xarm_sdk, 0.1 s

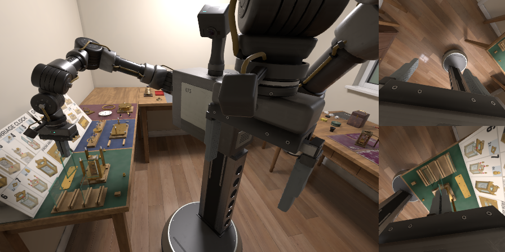R 582 -252 223, 1 1 -100, 72 -69 0, 2. L 425 375 478, 0 0 -100, 0 -100 0, 110. Base. Camera 618 461 647, -61 -64 -46, -74 67 5
right.set_servo_cartesian([582.2, -252.4, 223.3, 180.0, -0.6, 46.4])
right.set_gripper_position(16)
left.set_servo_cartesian([425.4, 375.1, 477.7, 180.0, 0.0, 0.0])
left.set_gripper_position(850)
base.move(0.0, 0.0, 0.0)

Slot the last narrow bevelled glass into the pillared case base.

right.set_servo_cartesian([556.7, -278.9, 263.2, 180.2, -0.2, 29.4])
right.set_gripper_position(0)
left.set_servo_cartesian([425.3, 375.5, 477.7, 180.0, 0.0, 0.0])
base.move(0.1, 0.0, 0.0)
